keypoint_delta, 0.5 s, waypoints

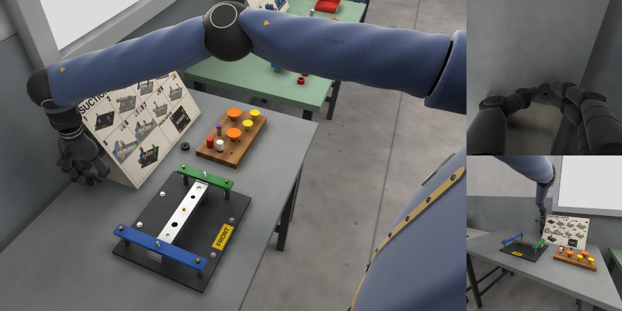R -429 811 716, 0 100 0, -96 0 26, 20, tips 0 -22 175, 15 20 177, -15 21 177. Base. Camera 856, 0 71 71, 100 0 0

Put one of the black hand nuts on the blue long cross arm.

R504495496487501505515501494t500520492i500481493m500486495 B500500500
